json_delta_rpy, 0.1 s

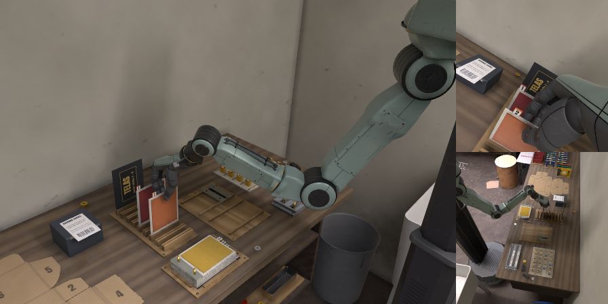R 550 463 161, 3 15 -99, 98 20 6, 7, tips 19 43 148, 31 69 150, 8 69 150, -13 48 80. Base. Camera -426 928 899, 71 -51 -48, -57 -82 3

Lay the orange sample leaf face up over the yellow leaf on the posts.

{"arm": {"grip": 0.01, "thumb": {"thumb_x": 0.0, "thumb_y": 2.6, "thumb_z": 0.0}, "index": {"index_x": 0.0, "index_y": -2.0, "index_z": 0.0}, "middle": {"middle_x": 0.0, "middle_y": -2.5, "middle_z": 0.0}}}
